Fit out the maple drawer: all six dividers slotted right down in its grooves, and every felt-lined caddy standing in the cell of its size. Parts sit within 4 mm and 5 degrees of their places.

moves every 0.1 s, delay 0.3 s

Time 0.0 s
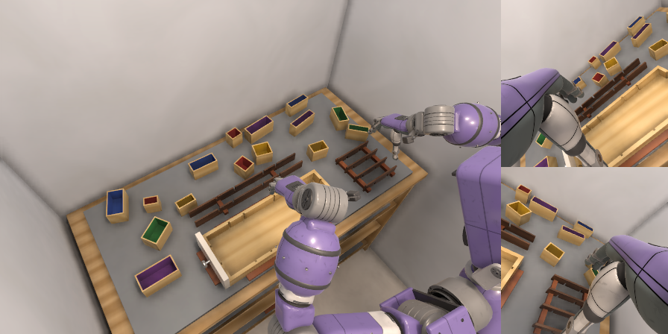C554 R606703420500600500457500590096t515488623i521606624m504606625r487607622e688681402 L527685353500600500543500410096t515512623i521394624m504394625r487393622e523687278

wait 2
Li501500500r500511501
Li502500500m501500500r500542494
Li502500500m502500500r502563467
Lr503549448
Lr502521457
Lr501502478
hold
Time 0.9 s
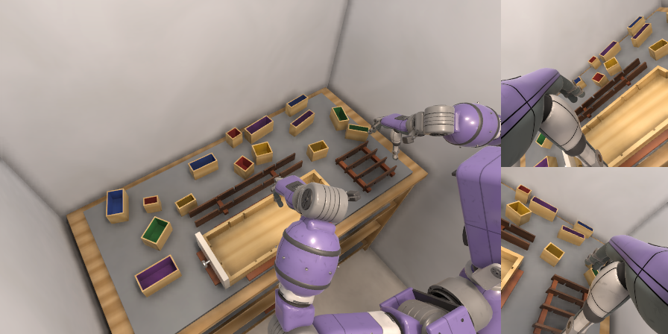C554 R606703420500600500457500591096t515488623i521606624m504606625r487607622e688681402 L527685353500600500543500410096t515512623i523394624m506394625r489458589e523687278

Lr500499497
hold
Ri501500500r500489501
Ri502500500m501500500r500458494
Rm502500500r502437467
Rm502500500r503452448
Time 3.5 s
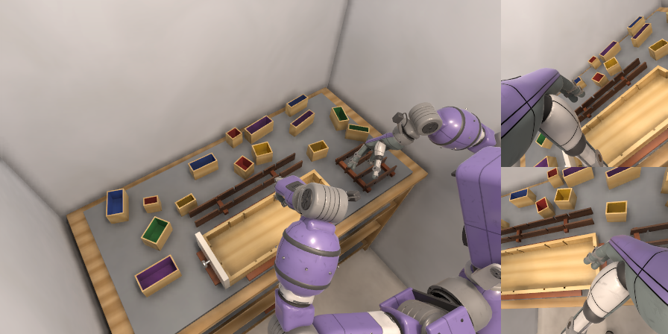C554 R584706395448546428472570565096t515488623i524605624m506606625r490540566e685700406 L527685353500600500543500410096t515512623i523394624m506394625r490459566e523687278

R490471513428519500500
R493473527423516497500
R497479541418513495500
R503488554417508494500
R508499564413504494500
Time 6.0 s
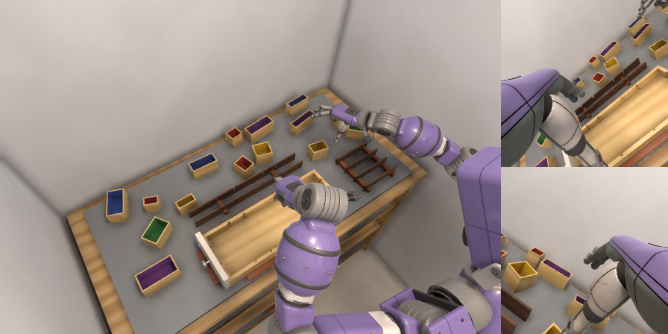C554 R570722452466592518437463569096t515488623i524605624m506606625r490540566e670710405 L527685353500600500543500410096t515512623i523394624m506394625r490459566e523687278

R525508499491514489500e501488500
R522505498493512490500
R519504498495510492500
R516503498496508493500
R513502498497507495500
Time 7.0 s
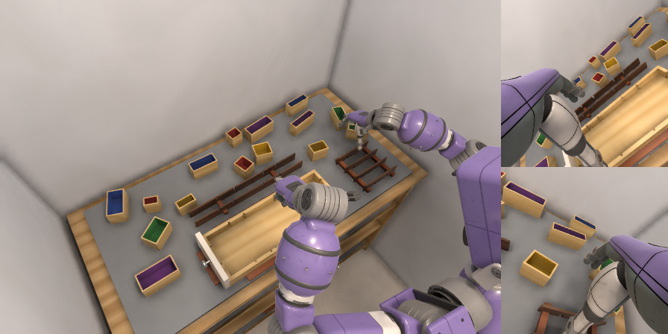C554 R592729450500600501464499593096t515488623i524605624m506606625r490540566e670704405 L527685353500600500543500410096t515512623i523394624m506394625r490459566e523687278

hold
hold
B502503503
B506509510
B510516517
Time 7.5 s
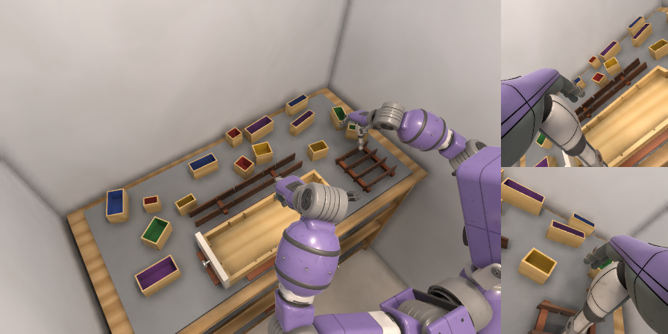C554 R592729450500600500464500593096t515488623i524605624m506606625r490540566e670704405 L527685353500600500543500410096t515512623i523394624m506394625r490459566e523687278

B514523524
B517528529
B519532534
B520535537
B522538540
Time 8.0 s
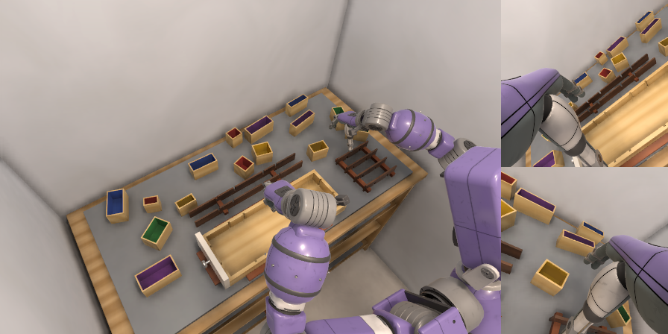C554 R576729447500600500459500591096t515488623i524605624m506606625r490540566e653704407 L516684347500600500548500412096t515512623i523394624m506394625r490459566e514687270

B523538541
B522537540
B520535537
B519532534
B517528530
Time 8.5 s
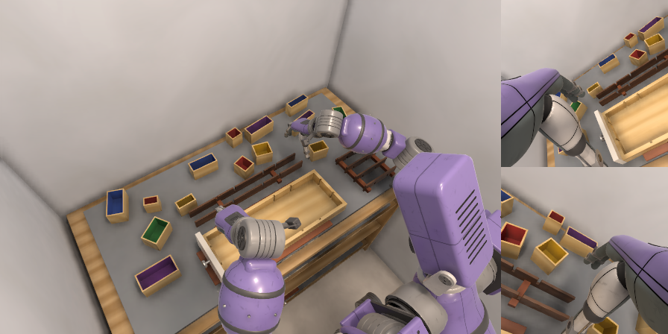C554 R533729437500600500447500585096t515488623i524605624m506606625r490540566e614704407 L487685329500600500559500419096t515512623i523394624m506394625r490459566e496687253

B514523524
B510517518
B506510511
hold
hold
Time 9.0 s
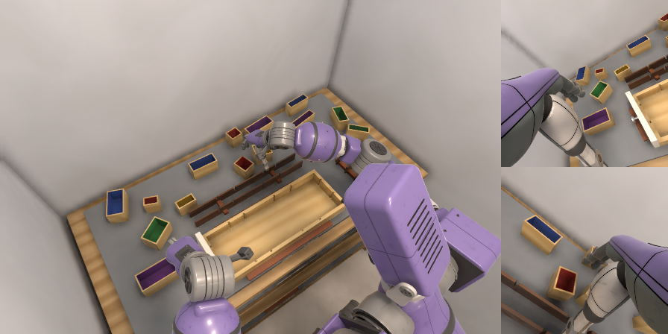C554 R501729425500600500438500579096t515488623i524605624m506606625r490540566e587704404 L466685313500600500567500426096t515512623i523394624m506394625r490459566e484687239

hold
hold
hold
hold
hold
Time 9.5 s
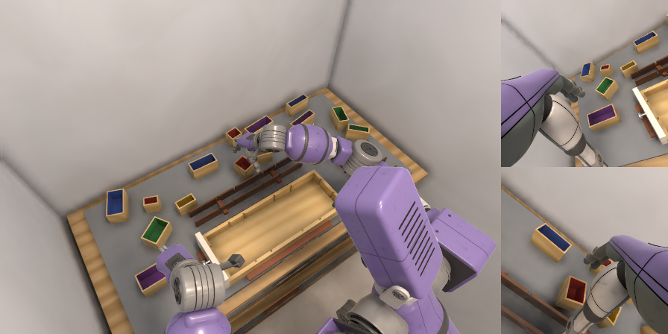C554 R498729423500600500437500578096t515488623i524605624m506606625r490540566e585704404 L465684311500600500568500427096t515512623i523394624m506394625r490459566e484687238

R499512498t500501500i500497501m500499500
R497526496t500506501i500490501m500493500
R496542495t500512501i500486501m500488500
R496549495500499500500t500515501i500488500m500488500
R498544496t500512500i500489500m500488500
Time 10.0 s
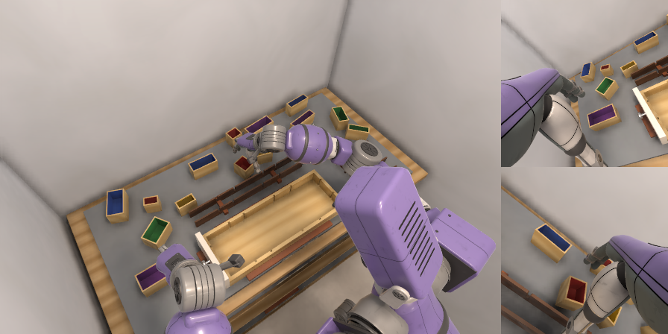C554 R497732422500600500437500578096t515489623i524603625m506605625r490540566e585706404 L465685310500600500568500427096t515512623i523394624m506394625r490459566e484687238

R499530499t500512500i500489500m500488500
R500515500t500513500i500489500m500488500
R500506500t500512500i500489500m500488500
Rt500510500i500488500m500488500
Rt500509500i500487500m500488500
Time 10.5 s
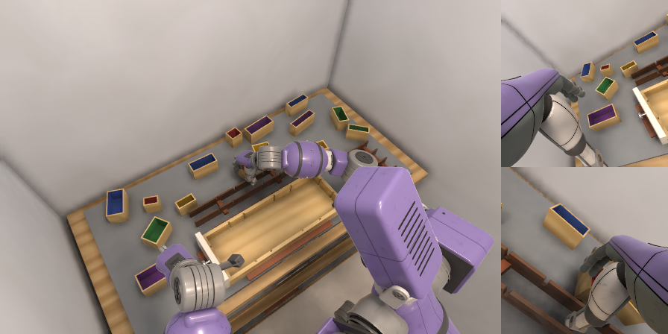C554 R496751421500600500436500577059t515509624i524582626m506585625r490540566e586716403 L465685311500600500568500427096t515512623i523394624m506394625r490459566e484687238

Rt500509500i500494500m500489500
Rt500508500i500496500m500495500
Rt500504500m500496500
R500501500t500501499i500497499
R500504500t500506499i500496499m500495499r500500499e501498501
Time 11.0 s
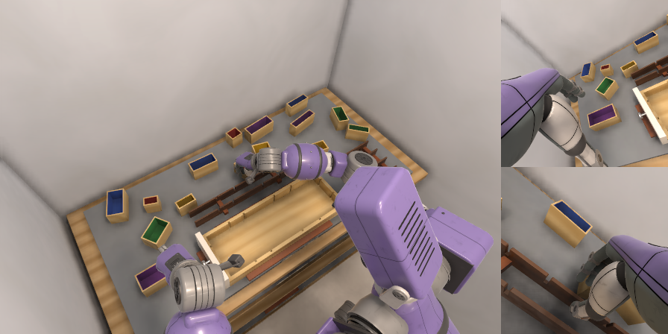C554 R496752421500600500437500577026t515525625i524566626m506567626r490540566e586717403 L465685311500600500568500427096t515512623i523394624m506394625r490459566e484687238

R499508500t500502500i500500499m500500499r500500499
R499512500i500501500m500501500r499500500
R499517500r500500501
R500517500t500499500
R500514500
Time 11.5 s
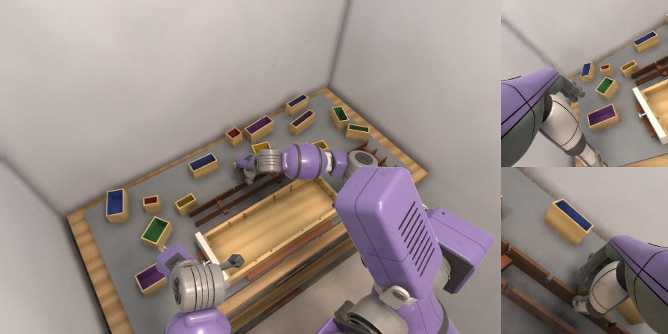C554 R496754421500600500436500577017t515531624i524563625m506563625r490540566e586717403 L465685311500600500568500427096t515512623i523394624m506394625r490459566e484687238

R500507500
hold
R500500500
hold
Rt500506500i498497500m498496500
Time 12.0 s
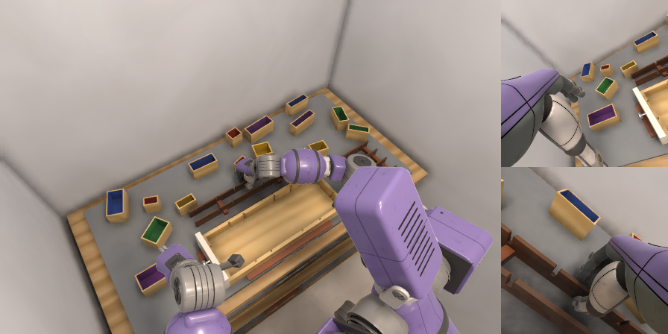C554 R495760421500600500436500577020t515529624i524564625m506564625r490540567e587720403 L465685311500600500568500427096t515512623i523394624m506394625r490459566e484687238

Rt501512498i498493498m498493497
Rt502513497i498493498m499493497
Rt502513497i499493498m500493497
Rt502513496i499493497m500493496
Rt502514494
Rt502515494m500494497
hold
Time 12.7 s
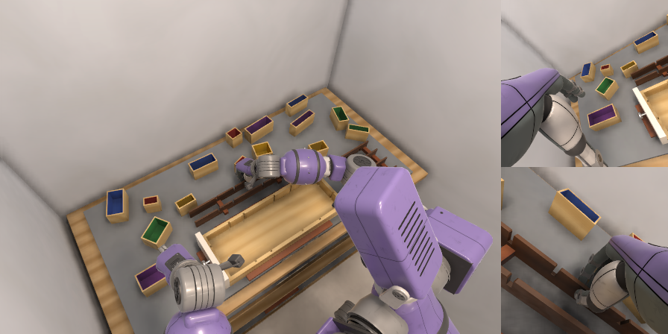C554 R495760421500600500436500577002t516540623i522558624m504557623r490540567e587720403 L465685311500600500568500427096t515512623i523394624m506394625r490459566e484687238

hold
hold
R500492500
R500482500
R500470500
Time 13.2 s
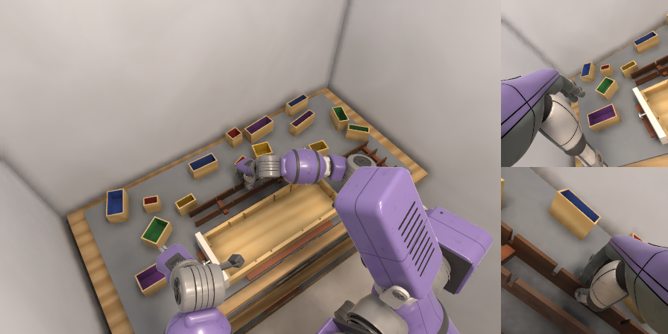C554 R495760421500600500436500577001t516541623i521558623m504557622r490540567e587720403 L465685311500600500568500427096t515512623i523394624m506394625r490459566e484687238

R500463500
R500459500
R500460500e496478500
R500468500e497480500
R500478500
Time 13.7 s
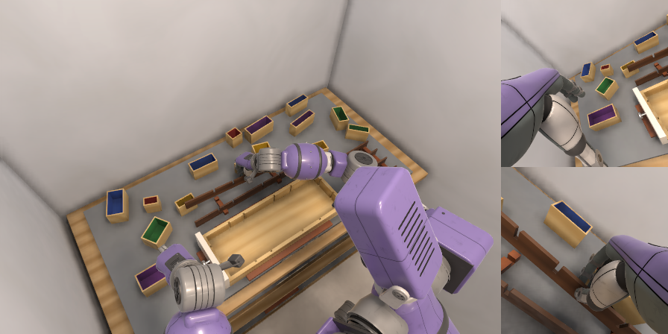C554 R495748421500600500436500577001t517542623i521559623m504556622r490540567e586713404 L465685311500600500568500427096t515512623i523394624m506394625r490459566e484687238

R500490500
hold
hold
hold
R500501500e500499500 L500501500e501499498
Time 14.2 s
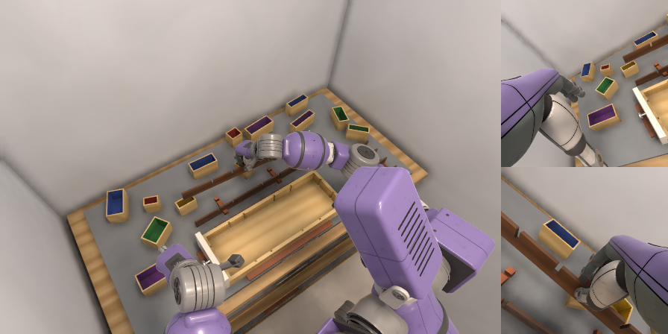C554 R496736421500600500436500577001t517542623i521559623m504556622r490540567e584707403 L465685311500600500568500427096t515512623i523394624m506394625r490459566e484687238

Re501497499 Le501497496
R500501500e502494499 L500501500e502494494
Re502492498 Le503492492
Re502492498 Le504491491
Re502490497 Le504489491
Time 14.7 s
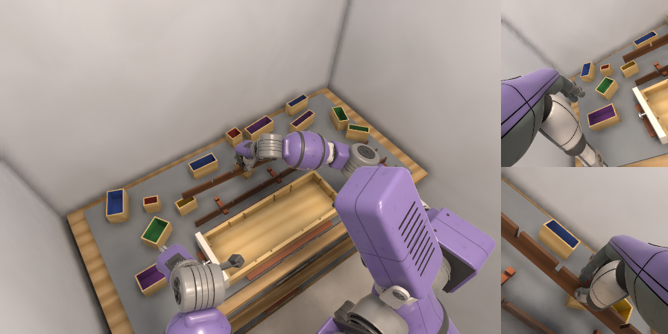C554 R496736421500600500436500577001t517542623i521559623m504556622r490540567e585706403 L465685311500600500568500427096t515512623i523394624m506394625r490459566e484686236

Re502490497 Le504489491
R500499500e502491497 L500499500e504490492
Re502493498 Le503492494
R500499500
hold
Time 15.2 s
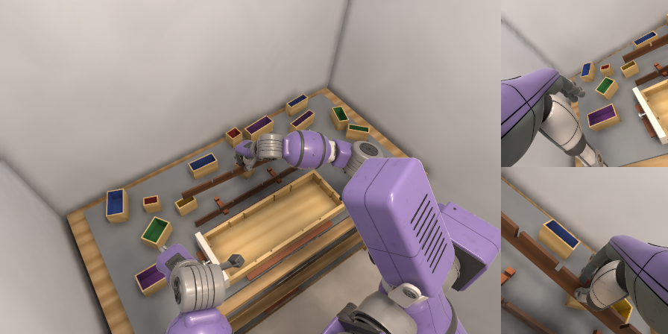C554 R495736421500600500437500577001t517542623i521559623m504556622r490540567e586701402 L465685311500600500568500427096t515512623i523394624m506394625r490459566e486681232

hold
hold
hold
hold
R502499498500496500500
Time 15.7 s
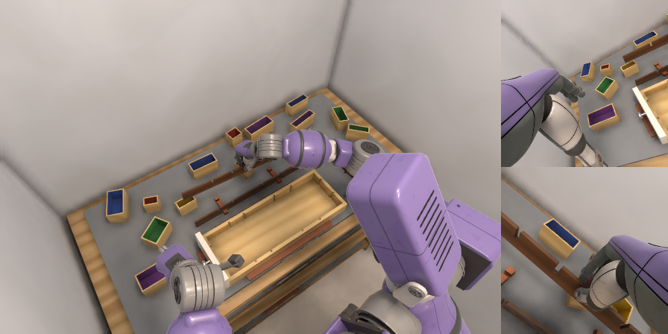C554 R495736421500600500436500577001t517542623i521559623m504556622r490540567e586700402 L465685311500600500568500427096t515512623i523394624m506394625r490459566e486680231

R503499495500491500500
R506500492499484500500
R507499489499479501500
R509499487500473501500
R510499485500469500500
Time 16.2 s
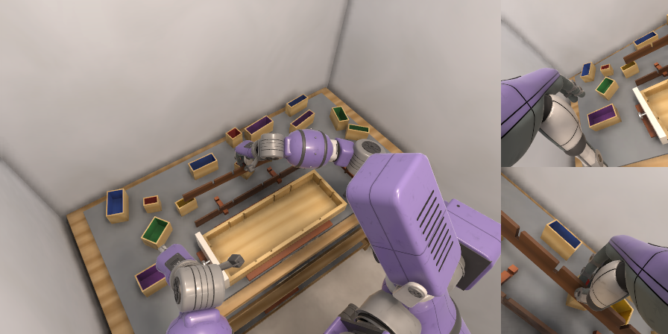C554 R496736419500600500430500572001t517542623i521559623m504556622r490540567e589701403 L465685311500600500568500427096t515512623i523394624m506394625r490459566e486680231

R511499484499468500500e519502507
R511498484499468500500e516502505
R512499484499468500500e512502504
R511500485499468500500e508503502
R511498485499467500500
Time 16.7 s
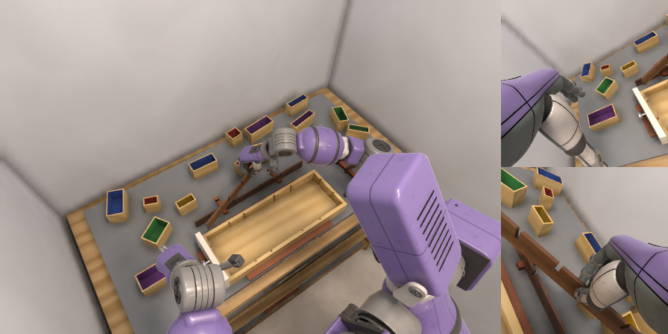C554 R501735412499600499404500529001t517542623i521559623m504556622r490540567e599703407 L465685311500600500568500427096t515512623i523394624m506394625r490459566e486679231

R511498484500468500500
R511500483500467500500
R510500484499468500500
R511499484499467500500
R511499484500467500500
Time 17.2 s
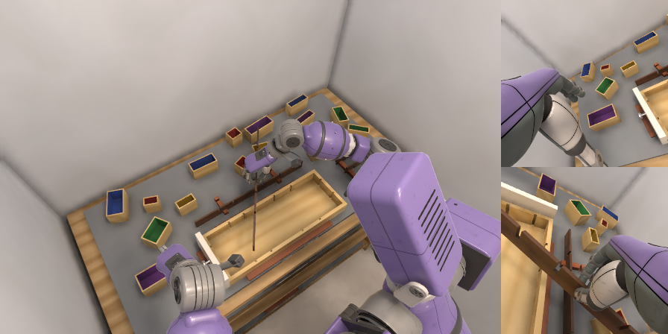C554 R507735404500600499404500473001t517542623i521559623m504556622r490540567e600705407 L465685311500600500568500427096t515512623i523394624m506394625r490459566e486679231

R511499484500467499500
R510499484500468499500
R511498484500467500500
R511498485500468500500e484494494
R511499484500468499500e482492493
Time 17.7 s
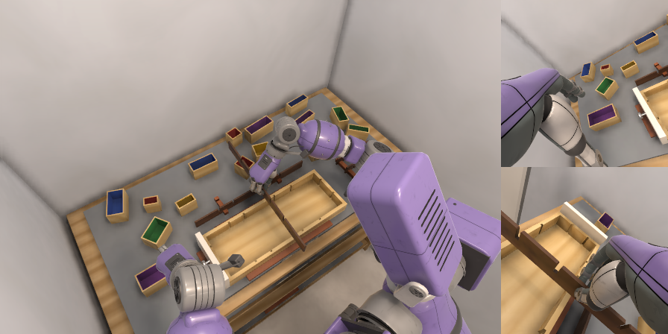C554 R512735396501600498434499425001t517542623i521559623m504556622r490540567e594705404 L465685311500600500568500427096t515512623i523394624m506394625r490459566e486679231

R510499484500468499500
R510498483500468499500
R511499483500468499500e485489492
R511499484500468499500e488481494
R511499485500468500500e489475496
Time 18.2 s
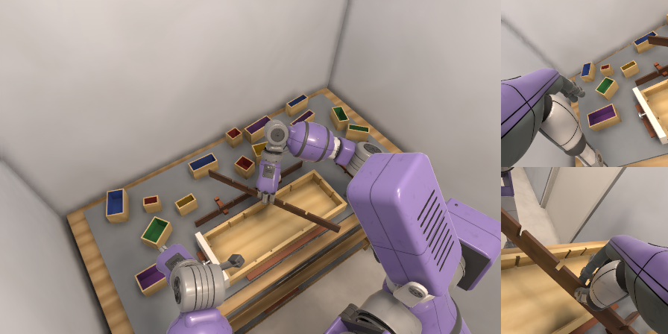C554 R518734387502600499486499401001t517542623i521559623m504556622r490540567e585703400 L465685311500600500568500427096t515512623i523394624m506394625r490459566e486679231

R511500484500468500500e489476495
R510501485500470499500e489478493
R508503487500474499500e492480493
R508505489500478500500e493483495
R505507492500485500500e495490496
